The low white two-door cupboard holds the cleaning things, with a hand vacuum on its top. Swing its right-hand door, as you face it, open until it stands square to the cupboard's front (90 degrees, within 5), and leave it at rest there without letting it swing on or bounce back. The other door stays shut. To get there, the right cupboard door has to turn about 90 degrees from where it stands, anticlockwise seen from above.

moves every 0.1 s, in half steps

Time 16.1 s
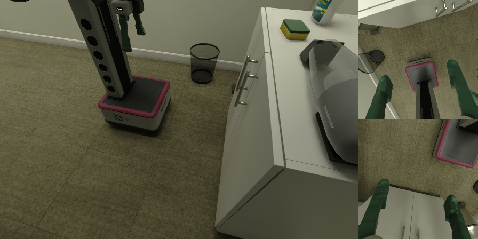C551 R463574392500600500525500597100e411524366 L543531435500600500475500403100e511490485

hold
R500502500 L500502500
R500510500e500510500 L500510500e500510500
R500518500e500518500 L500518500e500520500
R500526500e501526499 L500528500e500528500
R500536500e501536499 L500536500e500536500
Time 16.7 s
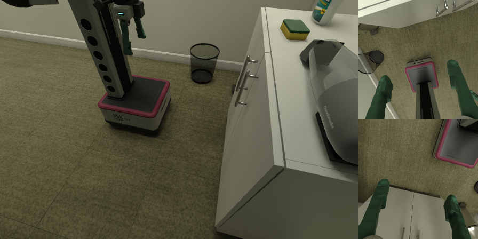C551 R463578392500600500525500597100e411528366 L543536435500600500475500403100e511494485

R500544500e500544500 L499542501e500544500
R500548500e499550504 L501548501e501550501
R500550500e498552506 L501550501e501552501
R500544500e499546501 L500544500e500546500
R499538501e501540499 L500540500e500540500
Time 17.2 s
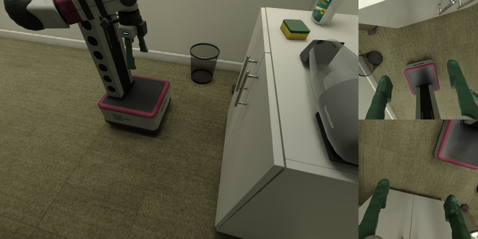C551 R463591392500600500526500597100e410541366 L543549436500600500475500403100e512507486

R500538503e501538499 L500538500e500540500
R500544500e500544500 L499542501e500544500
R500544500e500544500 L500544500e500546500
R500542500e500544500 L500544500e500544500
R500540500e500540500 L500540500e500540500
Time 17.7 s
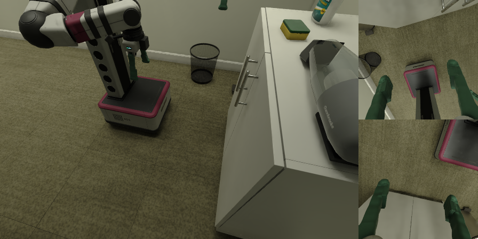C551 R463603392500600500525500597100e410553366 L543561436500600500475500403100e512519486

R500540500e500542500 L500540500e500540500
R500538500e500540500 L499538501e500540500
R500536500e501536499 L499536501e500538500
R500538500e501538499 L500538500e500538500
R500540500e500542500 L500542500e500540500
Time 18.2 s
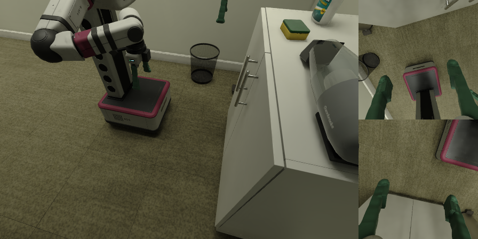C551 R463614392500600500525500597100e410564366 L543572436500600500475500403100e512530486

R500540500e499542501 L500540500e500540500
R500536500e500538500 L500536500e500538500
R499536501e500536500 L500536500e500536500
R499536501e501536499 L500536500e500536500
R500540500e500540500 L500540500e500540500
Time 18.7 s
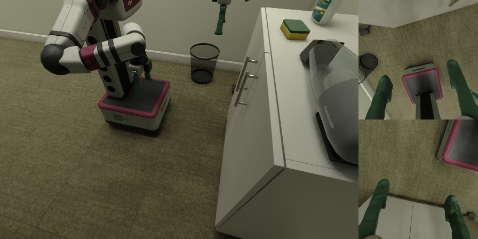C551 R463624392500600500525500597100e410575366 L543582435500600500475500403100e512541485

R500538500e500540500 L500538500e500540500
R500538500e500538500 L500538500e500538500
R500538500e501538499 L499538501e500538500
R500534500e503534497 L499534501e500534500
R500524500e502524494 L500524500e500524500
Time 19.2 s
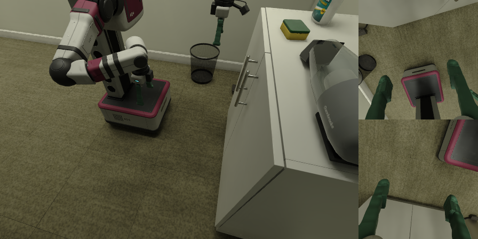C551 R463635392500600500525500597100e410585366 L543593436500600500475500403100e511552485

R500514500e503514497 L500514500e500514500
hold
R500502500 L501502501
hold
hold
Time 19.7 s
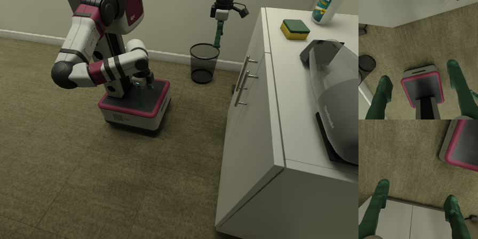C551 R464637392500600500525500597100e411587366 L543595436500600500475500403100e511553485

hold
hold
R507502501503506497500
R520502504504516493500
R536500505506528487500
R553500507512540481500
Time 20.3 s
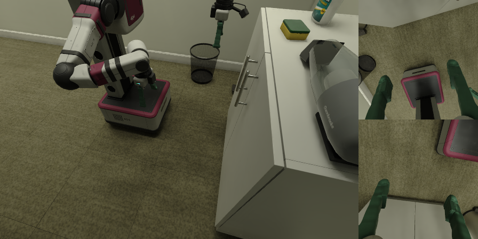C551 R468637392506600503537495593100e411588366 L543595436500600500475500403100e511553485

R567498506518550476500
R580492507524560473500
R591486503529568470500
R599480500536576468500
R606472495543582466500
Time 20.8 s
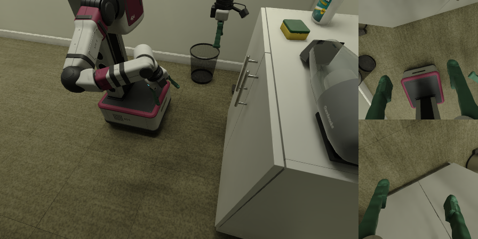C551 R491634393536592514577462551100e415593367 L543595436500600500475500403100e511553485

R611462489552582466500
R608454484559582467500
R603448477565580466500
R599444470569576465500
R590442465573572466500
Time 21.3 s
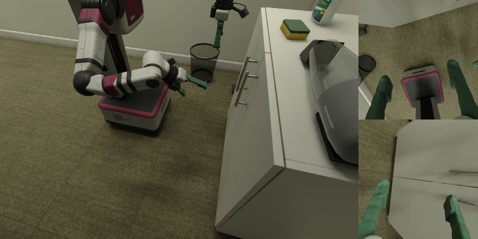C551 R520622387574565517565436459100e422599369 L543595436500600500475500403100e511553485

R580440461572564467500
R568442459569556468500
R557446460568548469500
R546450460561540471500
R535458464552532474500
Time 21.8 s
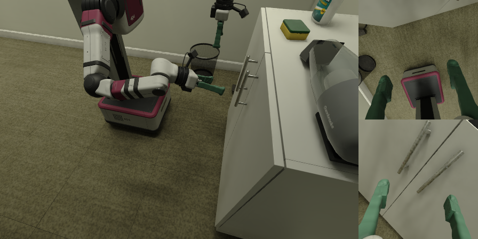C551 R538607376594532506515473405100e428602372 L543595436500600500475500403100e511553485

R527466470544524478500
R518474476534518482500
R512482484523512489500
R507492493511506494500
R503498497503502497500
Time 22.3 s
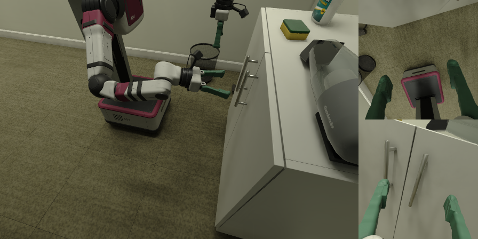C551 R543600370598518499499500400100e431604373 L543595436500600500475500403100e511553485

hold
hold
R524498503500500497460
R551498505500502497460
R562506502500502500460
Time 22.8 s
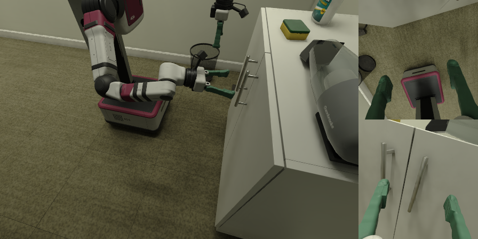C551 R548600371599517498498500400100e437607375 L543595435500600500475500403100e511553485

R559508499
R548508500500500500460
R537506501500500500460
R524504500499500501460
R511504499499500501460
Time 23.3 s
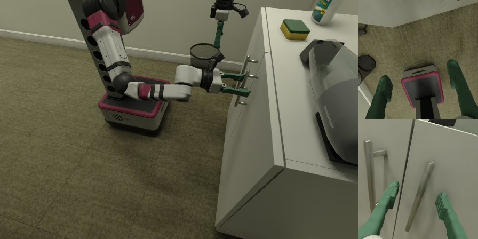C551 R561602371599517498498500400065e450609381 L543595436500600500475500403100e511553485

R504500498500502500460
R501500499500502500460
R500500500500500500460
hold
hold
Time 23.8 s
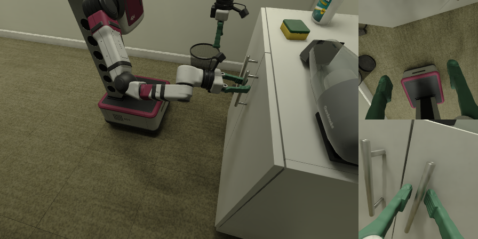C551 R561602370599517498498500400020e450609381 L543595436500600500475500403100e511553485

hold
hold
hold
R489500503500496500500
R475500504500492497500
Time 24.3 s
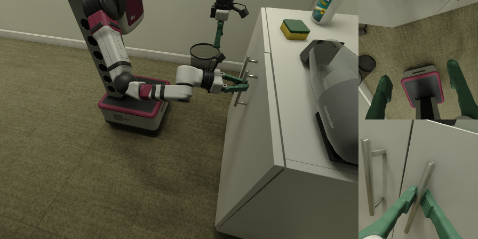C551 R560602370599517499499500400005e449609381 L543595436500600500475500403100e511553485

R461500505500488497500
R447500506500486497500
R429500504500482497500
R416498501500480497500
R412498497500480497500
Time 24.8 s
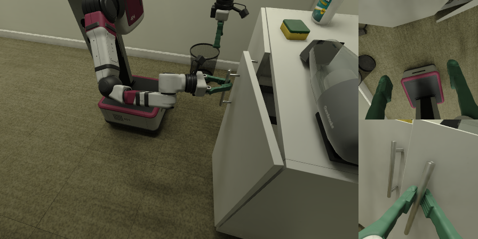C551 R544602372598514514514500401005e433609377 L543595436500600500475500403100e511553485

R410500493500482497500
R410500484500484497500
R411500480500486497500
R412500475500490497500
R415500470500492497500
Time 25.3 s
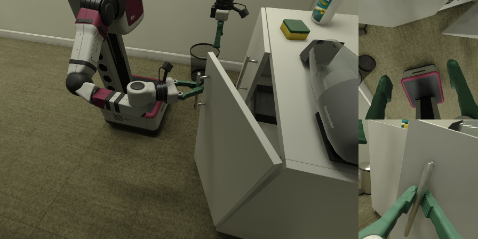C551 R518602367595512528528500404004e409600372 L543595436500600500475500403100e511553485

R416500465501494499500
R418500459501496499500
R419500455
R422500449500502497500
R426498445500504497500
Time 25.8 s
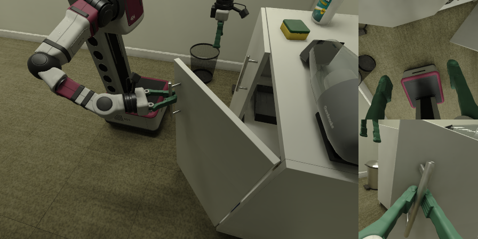C551 R496602355595511531531500405005e393579369 L543595436500600500475500403100e511553485

R429498442500506500500
R433498437500508500500
R437498433500510500500
R441500428500514500500
R443500425500516500500
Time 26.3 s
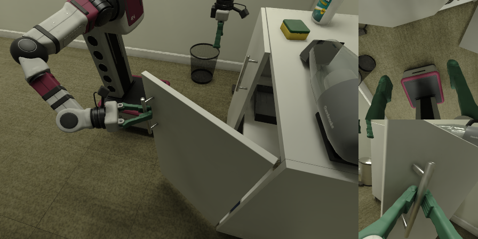C551 R478602337597511522522500402005e390570369 L543595436500600500475500403100e511553486

R449500422500518500500
R451500416500522500500
R455500412500526503500
R461500412500526503500
R469500414501528501500
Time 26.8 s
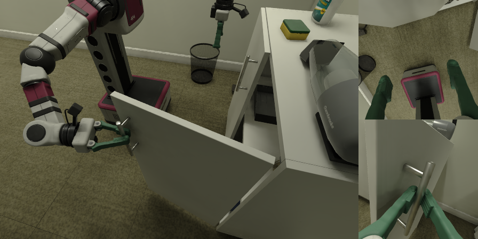C551 R465602314599513501502500400005e392578369 L543595435500600500475500403100e511553485

R475500419501528501500
R480500429500526503500
R485500441500522503500 L499500501
R491500459499516501500
R493502475500510500500
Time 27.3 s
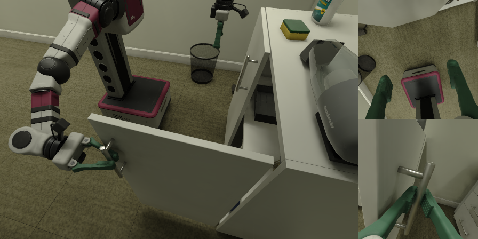C551 R461602297597514481481500402005e401585368 L543595436500600500475500403100e511554485

R495502488
hold
hold
R496502499500502500521
hold
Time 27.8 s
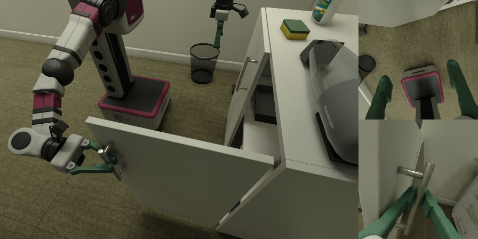C551 R461602295597514479479500402005e403586367 L543595436500600500475500403100e511554485

hold
hold
hold
R501498501
hold
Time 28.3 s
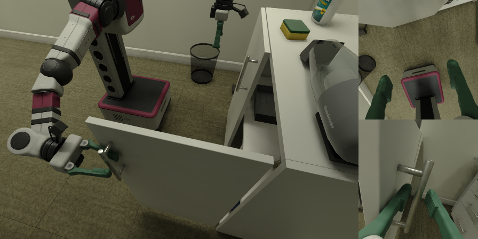C551 R460602295597514479478500402027e402585367 L543595435500600500475500403100e511554485

L500500500
L500500500
R490498502
R476496506
R454496510
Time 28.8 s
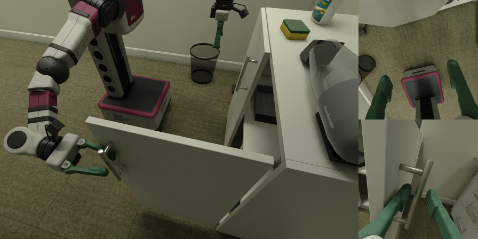C551 R456602296597514479478500402027e400584368 L543595436500600500475500403100e511554485

R436494512500500500540
R422492516500500500540
R416492519500500500540
R419492519500498500540
R427492516499498499540
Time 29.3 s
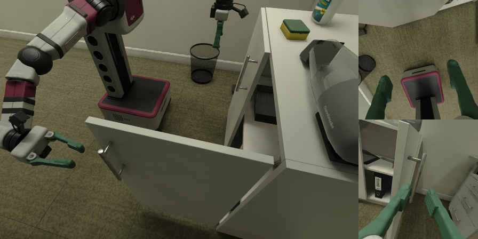C551 R435600301597515479479500402027e388578372 L543595435500600500475500403100e511553485

R443496513500500500540 L501500501
R459498509500500500540
R481498507500500500540
R495500503501500499540
R500498500500498500540
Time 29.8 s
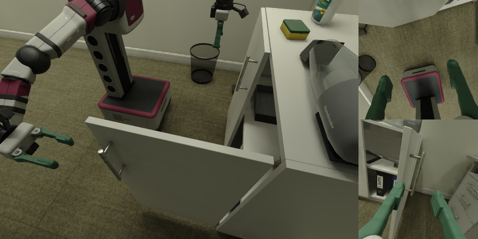C551 R427600303597515479478500402055e385578374 L543595436500600500475500403100e511554485

R501500501500498500540
R501500501500500500540
R500498500500500500532
R500498500500500500500
hold
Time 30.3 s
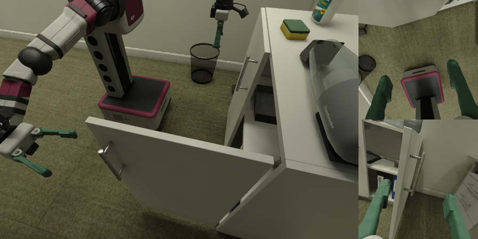C551 R427599303597515479479500402099e386579373 L543595436500600500475500403100e511554485

hold
hold
hold
hold
hold
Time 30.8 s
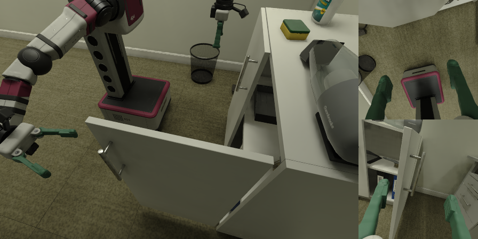C551 R427599303597515479479500402100e386579373 L543595436500600500475500403100e511554485

hold
hold
hold
hold
hold
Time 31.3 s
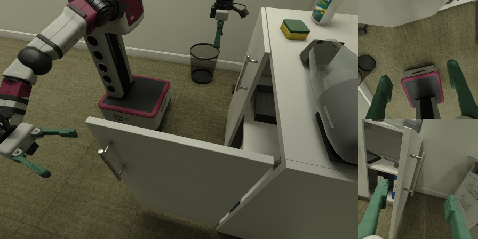C551 R427599303597515479479500402100e386579373 L543595436500600500475500403100e511554485

done
